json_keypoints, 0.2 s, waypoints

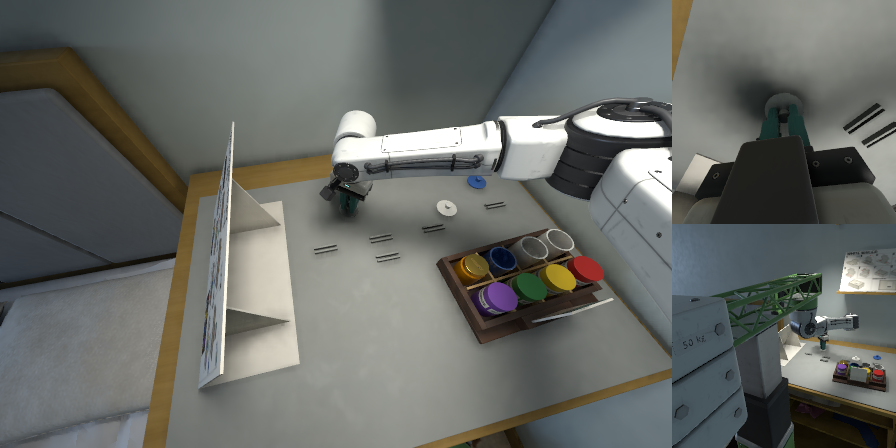R 871 67 33, 0 1 -100, -66 -75 -1, 16. Base. Head -12 58. Camera 510 181 538, 52 -11 -85, -21 -98 0
{"arm": {"points": [870.6, 66.4, 153.4, 882.5, 80.6, 33.5, 859.1, 53.7, 33.3]}, "base": [0.0, 0.0, 0.000], "head": [-0.208, 1.012]}

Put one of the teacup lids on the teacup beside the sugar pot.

{"arm": {"points": [869.3, 63.7, 166.0, 876.1, 72.1, 46.0, 862.8, 56.9, 45.9]}}
